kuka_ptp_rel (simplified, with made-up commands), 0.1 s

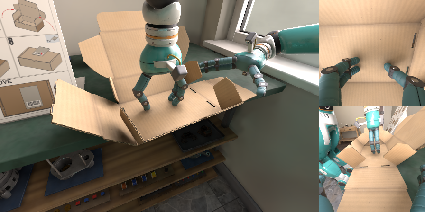R joints 40 56 -27 42 133 -104 -21, 429 -367 842, -7 95 -32, 100 6 -6, 126, tips 0 -102 126, 12 102 129, -12 102 129. L joints 95 -2 -82 54 81 -77 -20, 444 -174 820, 6 -2 -100, 8 100 -1, 56, tips 0 37 146, 12 -36 147, -12 -36 147. Torso joints 471. Base. Head -27 38. Camera 183 -38 1035, 70 -36 -61, -45 -89 0

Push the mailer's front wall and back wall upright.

R: PTP_REL {A1 3.31, A2 -2.50, A3 -1.25, A4 -3.55, A5 -1.78, A6 -1.11, A7 -0.92}
L: GRIP(72.1)
